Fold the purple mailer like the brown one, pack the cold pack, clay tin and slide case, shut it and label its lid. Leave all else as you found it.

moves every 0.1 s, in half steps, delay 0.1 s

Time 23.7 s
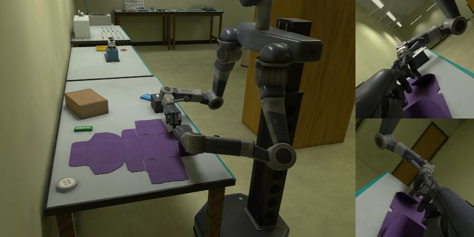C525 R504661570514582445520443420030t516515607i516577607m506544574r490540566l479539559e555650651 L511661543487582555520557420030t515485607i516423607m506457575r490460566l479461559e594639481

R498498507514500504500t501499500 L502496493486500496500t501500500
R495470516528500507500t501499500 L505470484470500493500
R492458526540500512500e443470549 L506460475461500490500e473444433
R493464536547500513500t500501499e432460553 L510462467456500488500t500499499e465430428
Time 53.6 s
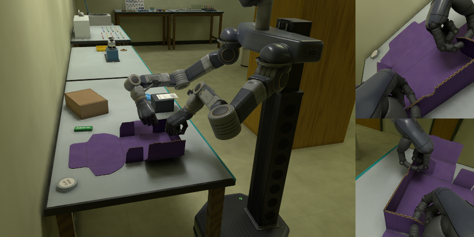C525 R479657578539591510524500403000t517534605i519554608m506545563r490543556l478542551e507621647 L501655546500600501597500524000t518464605i520450606m506455563r490457556l478458551e541603474

R478472497t500491500i498514500m500498507r500499504l501498505
R457452492501500502500t500495501m500499509r500498507l500499504
R445454487497498510500m500500506r500500504
R440470487494498519500m500501504r500500503l500500502e475458481
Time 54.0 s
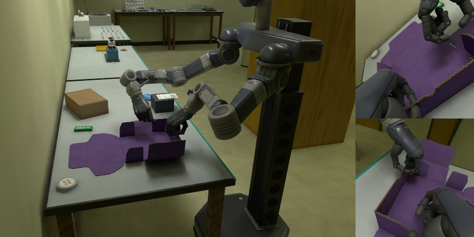C525 R473650577538592510525500403015t517525606i517568608m506543571r490541562l478540556e503616645 L501655546500600501597500524000t518464605i520450606m506455563r490457556l478458551e541603474

R434486487491498530500r500500502
R432496485490498537500r500500502
R431502484488498540500m500500501r500500502l500500502
R429502484488498540500r500500502
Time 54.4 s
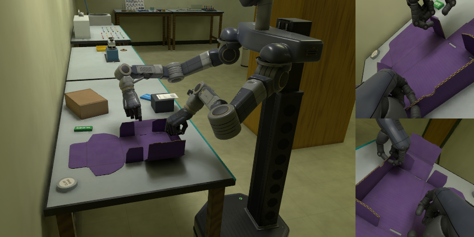C525 R457648573516599504526500403016t517526607i517569608m506544574r490541564l478540557e499610641 L501655546500600501597500524000t518464605i520450606m506455563r490457556l478458551e541602474

R429502484488498540500
R435502484490498537500r500499501l501500501
R461502492493498523500e497496499
R487502498l501499501e499496503
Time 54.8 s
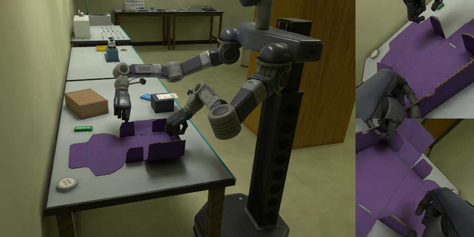C525 R441649570488599497528500404016t517526607i517569608m506544574r490540566l478540559e498609639 L501655546500600501597500524000t518464605i520450606m506455563r490457556l478458551e541602474

hold
hold
R503514501
R503530501t500504500i500496500
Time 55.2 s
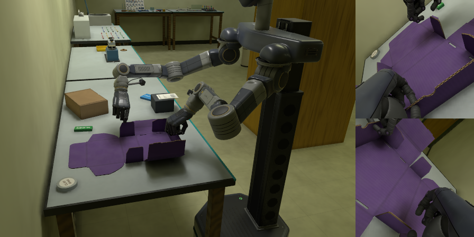C525 R441649570487599496528500404016t517526607i517569608m506544574r490540566l479539560e498608640 L501655546500600501597500524000t518464605i520450606m506455563r490457556l478458551e541603474

R502534499t500505500i500495500
R503528497i500495500
R501516497i501495500
hold
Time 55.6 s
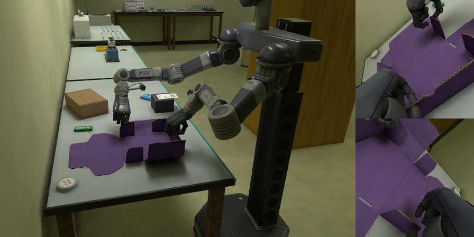C525 R441656569487599496528500404009t517530607i518564608m506544574r490540566l479539560e499611639 L501655546500600501597500524000t518464605i520450606m506455563r490457556l478458551e541602474

Rt500501500
Rt500502500i500495500
Rt500503500i500495500
Rt500504500i500495500
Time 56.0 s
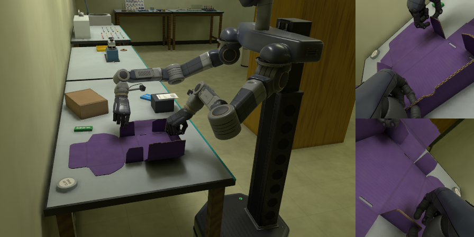C525 R441656569487599496528500404005t517532607i518559608m506544574r490540566l479539560e499611639 L501655546500600501597500524000t518464605i520450606m506455563r490457556l478458551e541602474

Ri501495500
Rt501503500i501495500
Rt501503499i501495499 Lt502484491i502511494
Rt500503499
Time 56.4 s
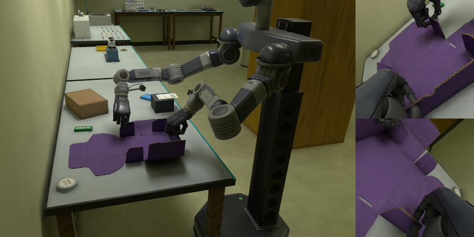C525 R441656569487599496528500404000t517536607i519553608m506544574r490540566l479539560e499611639 L501655546500600501597500524000t518464605i520450606m506455563r490457556l478458551e541602474

Rt500499500i500499500
Rt501504497i501495497m500500499r500500498l500500499
Rt501510494i502490493m500500497r500500497l500500497
Rt502515491i503486490l501500497
Rt502514492m500500497r500500497
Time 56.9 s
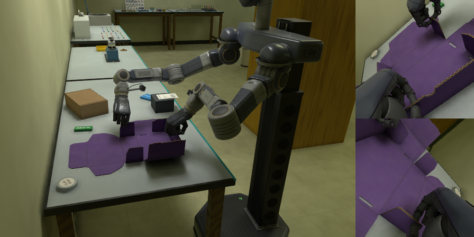C525 R441656569487599496528500404000t518537606i519551607m506544572r490540564l479539558e499611639 L501655546500600501597500524000t518464605i520450606m506455563r490457556l478458551e541603474

R503498501499500504500t502515491i503486490m500500497r500500497l501501497
R511494501497500516500m500500497
R521492499492500526500m500500497r500500497l500500498
R526490502490500533500m500500497r500500497l500500498
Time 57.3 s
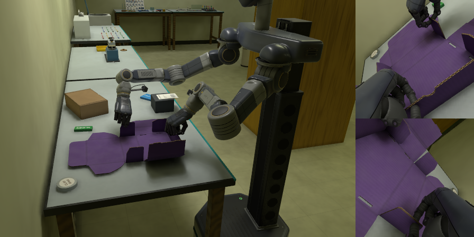C525 R442655569479598494528500404000t518537606i519551608m506544569r490540561l479540555e501613641 L501655546500600501597500524000t518464605i520450606m506455563r490457556l478458551e541603474

R527492505488500534500e543542551
R527494505488500534500t502515492m500500497r500501497l500501498e546542548
R528494507490500533500
R530496507490498533500
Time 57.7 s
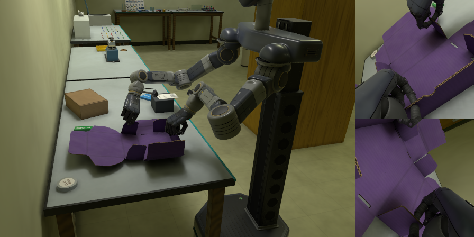C525 R446653569454588487528500404000t518537606i519551608m506544565r490540558l479540552e510623652 L501655546500600501597500524000t518464605i520450607m506455563r490457556l478458551e541603474

R532496506488498534500i503485489m500501498r500501499l500501499
R532498506489498536500
R532500506490498533500 L502510499
R536502507494498521500t502515491r499502499
